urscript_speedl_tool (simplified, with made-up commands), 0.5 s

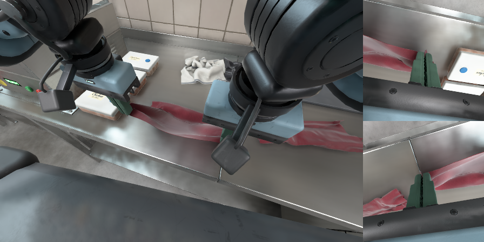R 93 238 127, 3 99 10, -94 -1 35, 2. L -134 239 207, 4 99 10, -93 0 36, 2. Base. Head 12 54. Camera 393, 0 81 58, 100 0 0

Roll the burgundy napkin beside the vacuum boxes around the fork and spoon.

right: speedl(in_tool([-0.003, -0.001, -0.010, 0.00, 0.00, 0.00]), a=5)
right: rq_move(255)
left: speedl(in_tool([-0.002, 0.001, -0.010, 0.00, 0.00, 0.00]), a=5)
left: rq_move(254)
set_base([0.000, 0.000, 0.000])
set_head([0.00, 0.00])
